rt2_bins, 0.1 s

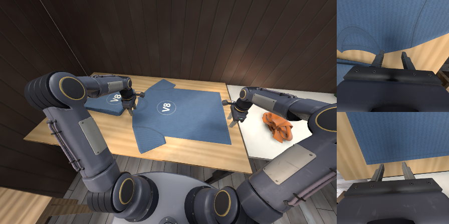R 501 -313 84, 0 0 -100, 100 -4 0, 50. L 500 312 85, 0 0 -100, -100 -4 0, 50. Base. Head 8 50. Camera 50 11 656, 64 9 -77, 14 -99 0

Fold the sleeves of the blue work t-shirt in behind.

0 128 128 125 128 128 130 139 128 128 125 128 128 126 139 128 128 128 128 128
